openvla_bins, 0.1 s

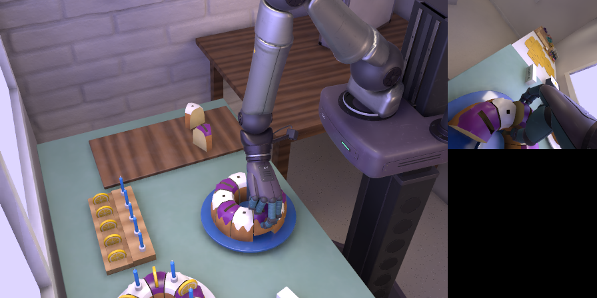R 91 158 1139, -20 80 57, 40 59 -70, 50, tips 14 12 125, 24 77 125, 6 76 126, -10 42 59, -22 41 53. Base. Camera 945, 0 -76 -65

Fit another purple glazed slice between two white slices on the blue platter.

128 130 131 128 128 128 93 128 127 128 128 128 128 128 129 128 128 128 128 128 128 128 128 128 128
